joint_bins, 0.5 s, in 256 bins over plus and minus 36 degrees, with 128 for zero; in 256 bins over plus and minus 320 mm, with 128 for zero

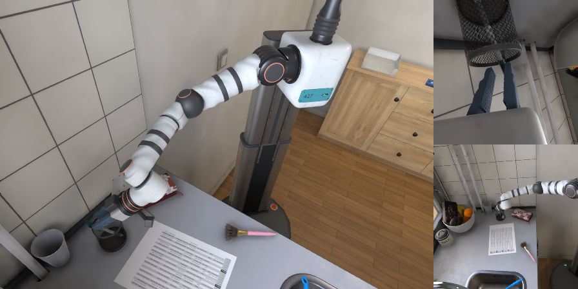R joints 2 69 53 -158 56 -105, 311 -708 1018, 0 -77 -64, 100 0 0, 23. Torso joints 930. Camera 735 -518 1700, -69 22 -69, 23 97 7

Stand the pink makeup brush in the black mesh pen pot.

89 169 188 170 167 166 94 128
